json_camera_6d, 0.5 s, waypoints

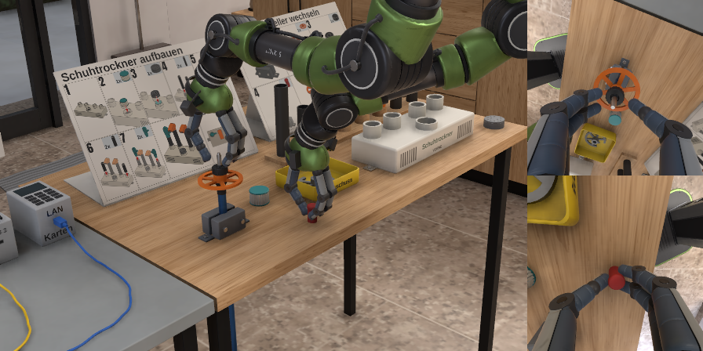R 93 66 1462, 10 93 36, 78 15 -61, 9, tips 0 -15 145, 12 13 147, -12 9 146. L -86 -38 1394, 12 93 36, -84 -10 53, 36, tips 0 27 145, 12 -26 147, -12 -27 146. Base. Camera 685, -5 -91 -41
{"right": {"position": [0.093, 0.066, 1.462], "rotation": [0.618, -0.344, 0.707, 0.780, 0.154, -0.606], "gripper": 0.009, "thumb": [0.000, -0.015, 0.145], "index": [0.012, 0.013, 0.147], "middle": [-0.012, 0.009, 0.146]}, "left": {"position": [-0.086, -0.038, 1.394], "rotation": [-0.524, 0.365, -0.770, -0.844, -0.100, 0.527], "gripper": 0.036, "thumb": [0.000, 0.027, 0.145], "index": [0.012, -0.026, 0.147], "middle": [-0.012, -0.027, 0.146]}, "base": [0.000, 0.000, 0.000]}

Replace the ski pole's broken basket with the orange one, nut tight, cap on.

{"right": {"position": [0.081, 0.005, 1.434], "rotation": [0.622, -0.341, 0.705, 0.777, 0.160, -0.609], "gripper": 0.000, "thumb": [0.000, -0.006, 0.142], "index": [0.012, 0.002, 0.143], "middle": [-0.012, 0.002, 0.143]}, "left": {"position": [-0.130, -0.069, 1.334], "rotation": [-0.244, 0.402, -0.883, -0.962, 0.017, 0.274], "gripper": 0.037, "thumb": [0.000, 0.027, 0.145], "index": [0.012, -0.026, 0.147], "middle": [-0.012, -0.027, 0.146]}, "base": [0.000, 0.000, 0.000]}
